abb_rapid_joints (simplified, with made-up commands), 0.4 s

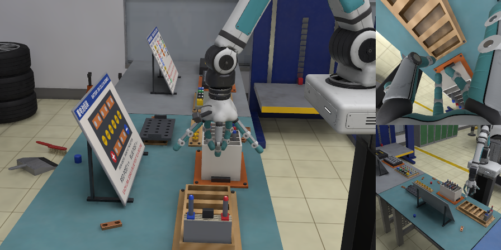R joints -14 22 128 -1 30 110, 452 99 172, 0 -1 -100, -8 -100 1, 31, tips 0 -23 147, 113 -36 129, 14 19 147, -14 19 146, -113 -36 129. Torso joints 774. Base. Camera 587 1311 684, -4 -94 -34, -100 4 1
MoveAbsJ [-14.5,21.8,128.0,-1.2,30.4,110.1], v10, fine, tool0;
g_MoveTo 31.2;
Set_thumb [0.0,-23.4,146.5];
Set_index [112.9,-36.4,129.1];
Set_middle [14.0,18.8,146.8];
Set_ring [-14.1,19.4,146.3];
Set_little [-112.6,-36.4,129.5];
Set_torso [773.7];
Set_base [0.0,0.0,0.0];

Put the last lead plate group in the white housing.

MoveAbsJ [-26.4,28.8,118.2,-0.2,33.1,121.2], v300, fine, tool0;
g_MoveTo 31.6;
Set_thumb [0.0,-23.5,146.5];
Set_index [113.1,-36.4,129.6];
Set_middle [14.1,19.5,146.0];
Set_ring [-14.3,19.4,146.3];
Set_little [-112.1,-36.0,129.2];
Set_base [-0.1,-0.1,0.0];
